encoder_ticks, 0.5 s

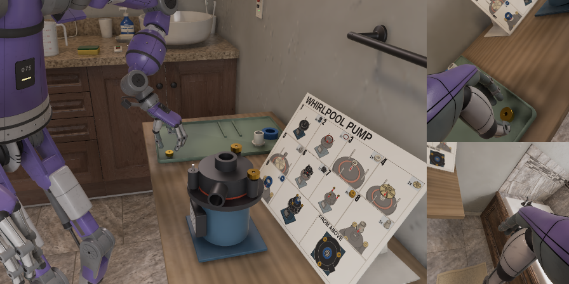R joints 16 27 25 130 36 -94 1, 391 -344 222, 0 0 -100, 100 0 0, 96, tips 15 -12 123, 21 106 124, 4 106 125, -13 107 122. L joints 64 80 -122 130 -26 -64 125, 223 317 42, 0 0 -100, -96 -28 0, 37, tips 15 -21 124, 23 -72 125, 7 -73 125, -10 -40 66. Torso joints 469. Base. Camera 828 -571 596, -40 80 -45, 89 45 1
2235,2358,2328,3531,2459,975,2058,96,15,-12,123,21,106,124,4,106,125,-13,107,122,2780,2960,660,3524,1753,1324,3474,37,15,-21,124,23,-72,125,7,-73,125,-10,-40,66,469,0,0,2048

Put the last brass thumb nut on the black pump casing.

2235,2358,2328,3531,2459,975,2058,96,15,-12,123,21,106,124,4,106,125,-13,107,122,2758,2920,661,3472,1732,1333,3498,37,15,-20,124,23,-72,125,6,-73,125,-10,-41,65,469,0,0,2048
